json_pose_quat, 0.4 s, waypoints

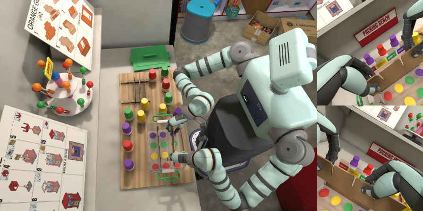R 466 13 217, 17 29 -94, 97 -20 12, 0, tips 13 32 104, 19 43 105, 3 43 104. L 481 118 212, -4 -27 -96, -99 16 0, 14, tips 12 -26 105, 18 -53 105, 3 -53 105. Base. Camera 617 286 1109, -12 -42 -90, -97 25 1
{"right": {"position": [0.466, 0.013, 0.217], "rotation": [0.057, -0.756, -0.632, -0.162], "gripper": 0.000, "thumb": [0.013, 0.032, 0.104], "index": [0.019, 0.043, 0.105], "middle": [0.003, 0.043, 0.104]}, "left": {"position": [0.481, 0.118, 0.212], "rotation": [0.103, 0.643, -0.754, 0.090], "gripper": 0.014, "thumb": [0.012, -0.026, 0.105], "index": [0.018, -0.053, 0.105], "middle": [0.003, -0.053, 0.105]}, "base": [0.000, 0.000, 0.000]}

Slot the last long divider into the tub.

{"right": {"position": [0.466, 0.014, 0.217], "thumb": [0.016, 0.045, 0.100], "index": [0.017, 0.036, 0.102], "middle": [0.004, 0.039, 0.103]}, "left": {"position": [0.482, 0.118, 0.212], "gripper": 0.000, "thumb": [0.012, -0.036, 0.105], "index": [0.018, -0.044, 0.105], "middle": [0.003, -0.045, 0.105]}}
